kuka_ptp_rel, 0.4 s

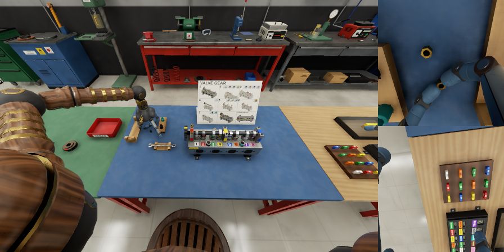R joints 93 107 -95 82 107 -87 30, 500 -795 257, 0 0 -100, 74 -67 0, 195, tips 0 -110 179, 145 0 158, 0 110 179, -146 0 158. L joints 61 92 -110 100 88 -70 3, 662 400 0, 0 1 -100, -80 60 0, 9, tips 0 14 162, 140 0 162, 0 -15 161, -139 0 163. Torso joints 266. Base. Head 10 48. Camera 113 12 688, 65 12 -75, 18 -98 0

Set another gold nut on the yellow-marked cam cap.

R: PTP_REL {A1 -0.01, A2 0.12, A3 0.10, A4 -0.14, A5 0.12, A6 -0.15, A7 -0.09}
L: PTP_REL {A1 -0.94, A2 3.01, A3 3.13, A4 1.48, A5 3.22, A6 -2.54, A7 1.48}
L: GRIP(0.0)
L: SET_index({index_x -9.5, index_y 0.0, index_z 6.2})
L: SET_ring({ring_x 10.3, ring_y 0.0, ring_z 6.8})
SET_torso({t1 -2.3})
